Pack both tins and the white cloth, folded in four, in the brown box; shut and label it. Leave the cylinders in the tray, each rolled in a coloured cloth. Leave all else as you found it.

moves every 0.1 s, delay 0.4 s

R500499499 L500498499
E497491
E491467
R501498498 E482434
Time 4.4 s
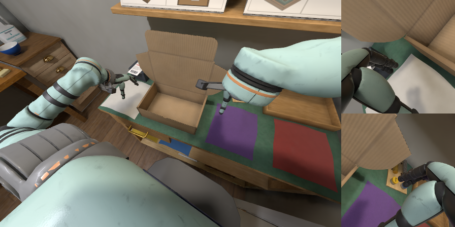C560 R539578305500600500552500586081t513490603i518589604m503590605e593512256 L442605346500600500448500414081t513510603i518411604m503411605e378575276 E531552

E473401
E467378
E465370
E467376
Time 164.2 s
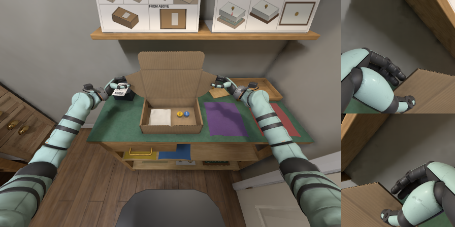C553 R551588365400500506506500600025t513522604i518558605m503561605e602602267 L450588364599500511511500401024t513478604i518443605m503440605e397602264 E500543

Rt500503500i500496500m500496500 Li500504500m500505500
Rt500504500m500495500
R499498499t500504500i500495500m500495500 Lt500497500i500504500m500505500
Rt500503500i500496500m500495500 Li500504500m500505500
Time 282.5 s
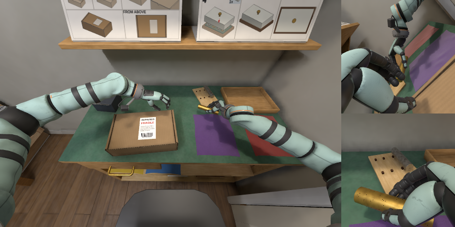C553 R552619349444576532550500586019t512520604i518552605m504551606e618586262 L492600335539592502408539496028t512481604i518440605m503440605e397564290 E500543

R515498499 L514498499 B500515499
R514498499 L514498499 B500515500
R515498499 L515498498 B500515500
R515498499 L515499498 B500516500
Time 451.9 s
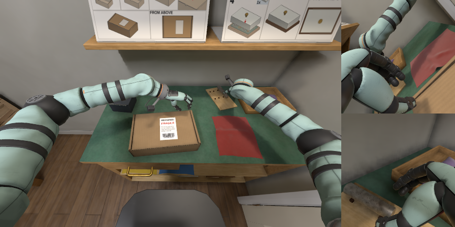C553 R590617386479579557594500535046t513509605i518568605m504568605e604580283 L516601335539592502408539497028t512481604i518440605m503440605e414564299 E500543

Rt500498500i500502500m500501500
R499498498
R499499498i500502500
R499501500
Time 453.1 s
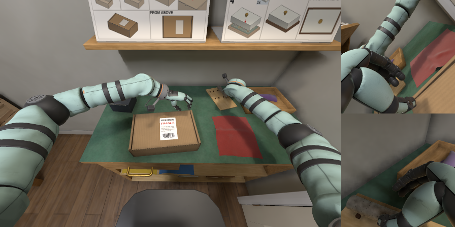C553 R590622393482576562596500528041t513513604i518566605m504566605e597582288 L516601335539592502408539497028t512481604i518440605m503440605e414564299 E500543

R498507504t500501500
R498507503
R498506502
R499504502
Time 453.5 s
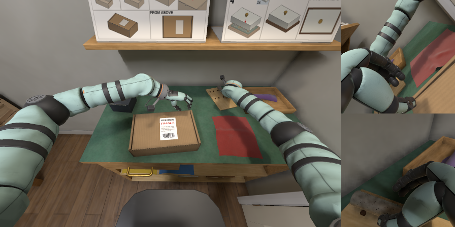C553 R590627396482576562596500528041t513513604i518566605m504566605e592582290 L516601334539592502408539497028t512481604i518440605m503440605e414564299 E500543

R498503501
hold
hold
Rm499499501
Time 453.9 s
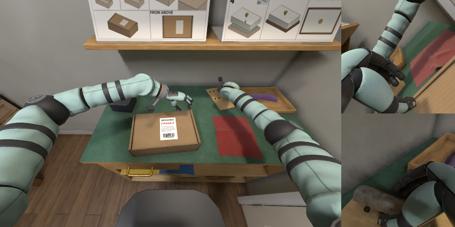C553 R589630398482576562596500528040t513513604i518566605m504566605e588583292 L516601334539592502408539497028t512481604i518440605m503440605e414564299 E500543

hold
Rt500502500i500498500m499498501
Rt500503500m499499500
R499498499t500509499i500494499m500497499
Rt501519496i500488498m500493498
Rt502528491i499481495m500489497
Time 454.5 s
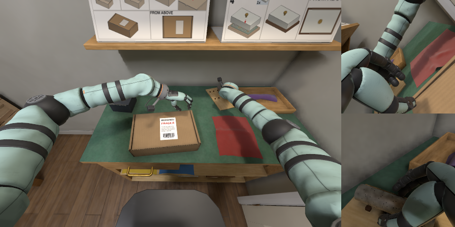C553 R589630398482576562596500528039t513514604i518565605m504566605e588583292 L516601335539592502408539497028t512481604i518440605m503440605e414564299 E500543

Rt503527490i499482495m500490498
Rt502522492m500492499
Ri500483495
hold
Rt503523491
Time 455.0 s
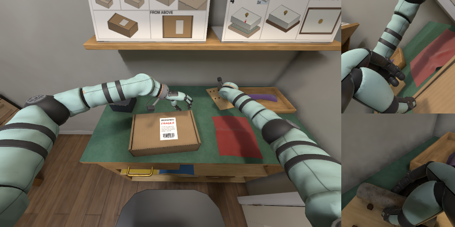C553 R589630398482576562596500528020t513525603i517558604m504558603e588583292 L516601334539592501408539497028t512481604i518440605m503440605e414564299 E500543

Ri499483494
Rt503527489i499480493m500492497
hold
Rt503528488i500479493m500491497
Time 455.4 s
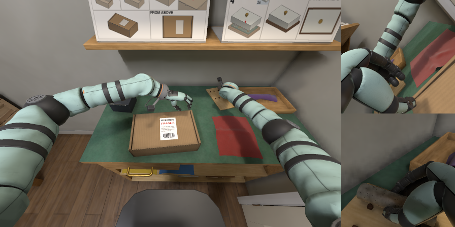C553 R589630398482576562596500528020t513525603i518557604m504557604e588583292 L516601335539592502408539497028t512481604i518440605m503440605e414564299 E500543

Rt504528488
hold
hold
R500498498
hold
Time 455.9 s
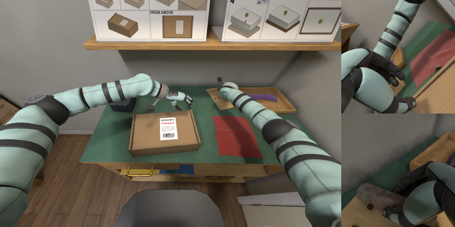C553 R589630398482576562596500528019t513525603i518557605m503556604e588583292 L516601334539592502408539497028t512481604i518440605m503440605e414564299 E500543

hold
R500496498
R500493498
R500489497
R500486496
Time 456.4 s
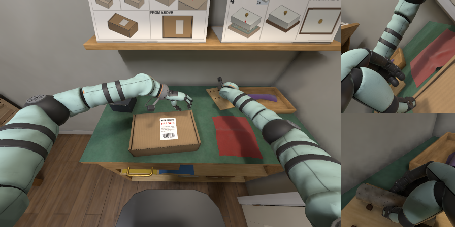C553 R589630398482576562596500527019t513524604i520556605m503556604e588583292 L516601335539592502408539497028t512481604i518440605m503440605e414564299 E500543

R500486496
R500487495
R500487495e506495500
R501488495e506494500
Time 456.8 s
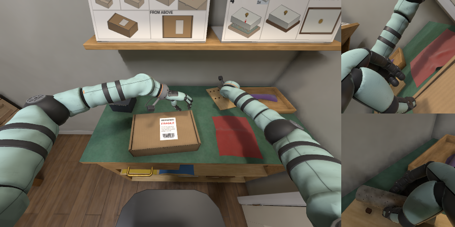C553 R589627397482576562596500528019t513524604i520556605m503556604e590582291 L516601334539592501408539497028t512481604i518440605m503440605e414564299 E500543

R501488494
R500488494
R500491496
R500494497
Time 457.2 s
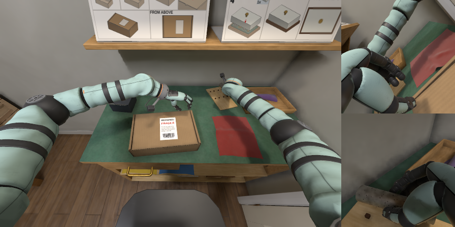C553 R590622396482576562596500527019t512524604i520556605m503556604e594580290 L516601334539592501408539497028t512481604i518440605m503440605e414564299 E500543

hold
R499497498t505529488i497479492
hold
hold
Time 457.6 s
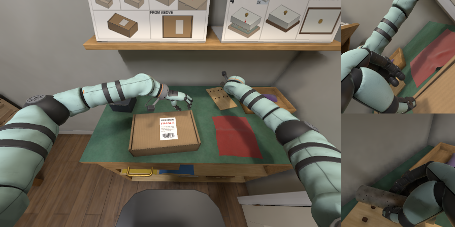C553 R590619395482576562596500528019t512524604i520556605m503556604e596580289 L516601334539592502408539497028t512481604i518440605m503440605e414564299 E500543

R499497492500497500500
R499496485500494500500
R499495479500491500500
R499495474500489500500
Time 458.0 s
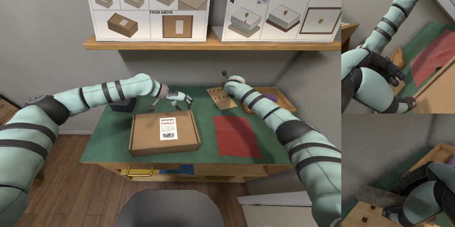C553 R590619394482576562596500528019t513525604i517557605m503556604e596580289 L516601334539592501408539497028t512481604i518440605m503440605e414564299 E500543

R498495472500488500500
R497495473499487500500
R497496473499487500500e524490480
R497496472500487500500e523488479
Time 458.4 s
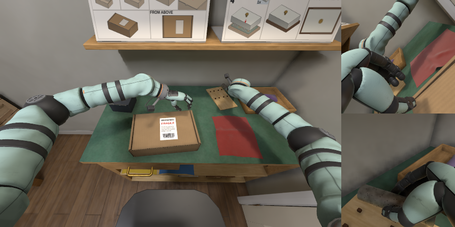C553 R589618386475577559592500539019t514525604i517557605m503556604e606581281 L516601334539592501408539497028t512481604i518440605m503440605e414564299 E500543

R497495472499487500500
R498495472499488500500
R498496472499488500500
R497497472500487500500
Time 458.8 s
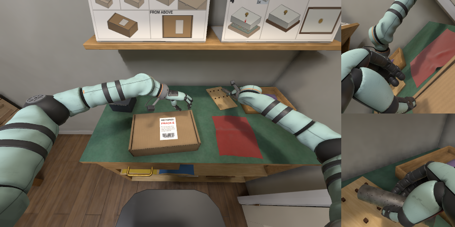C553 R588617374464577553583500556019t514525604i517557605m503556604e617577270 L516600334539592501408539497028t512481604i518440605m503440605e414564299 E500543

R497499472500487500500
R497501471499487500500t502528488
R497502470499487500500
R497502470500488500500
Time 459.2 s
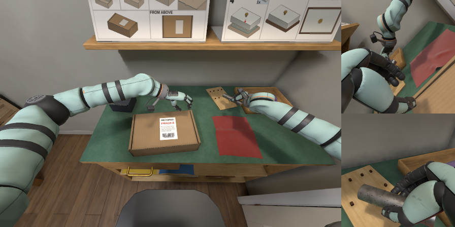C553 R587616362456577545571500570019t514525604i517557605m503556604e625572261 L516601335539592501408539497028t512481604i518440605m503440605e414564299 E500543

R497502470500488500500
R497502470500487500500
R497502470499487500500
R497503471499487500500
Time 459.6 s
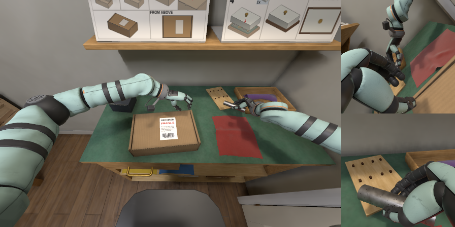C553 R586617350449578536557499582019t513525604i517557605m503556604e631565251 L516601335539592501408539497028t512481604i518440605m503440605e414564299 E500543

R497503471500487500500
R497503470500488500500
R497505470500488500500
R496507471500489500500
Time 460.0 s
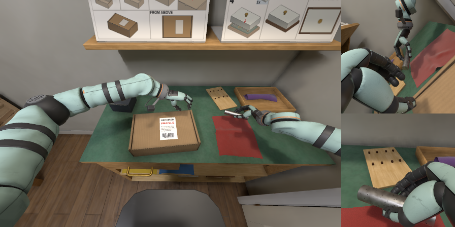C553 R585619337443578525540500592019t513525604i517557605m503556604e634557244 L516601335539592501408539497028t512481604i518440605m503440605e414564299 E500543

R496510474499491500500
R496512477499492500500
R497510482500494500500
R498507487500496500500
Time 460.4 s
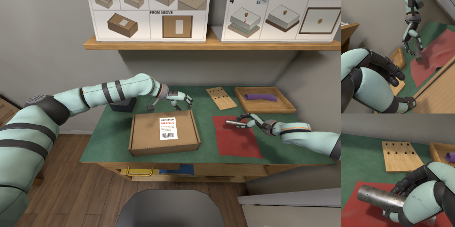C553 R584622324440578515524499597019t513525604i517557605m503556604e635551239 L516601335539592501408539497028t512481604i518440605m503440605e414564299 E500543

R498503493
R499499497500499500500
R499498498
hold
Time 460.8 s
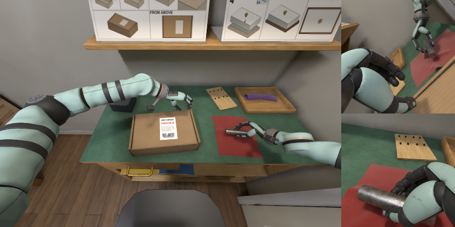C553 R583627317438578509515500599019t513525604i517557605m503556604e635551237 L516601335539592501408539497028t512481604i518440605m503440605e414564299 E500543

Rt502528488
hold
hold
R500500498500498501500
R500502499500497502500
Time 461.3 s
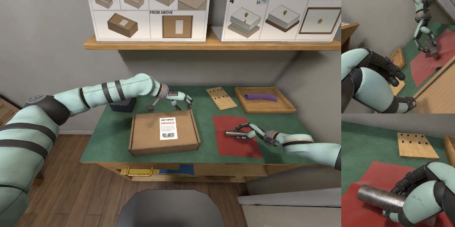C553 R583628316438578509514500599019t513525604i517557605m503556604e635551237 L516601335539592502408539497028t512481604i518440605m503440605e414564299 E500543

R500503500500496502500
R500503499501495502500
R500503498501496502500
R499503498500497502500
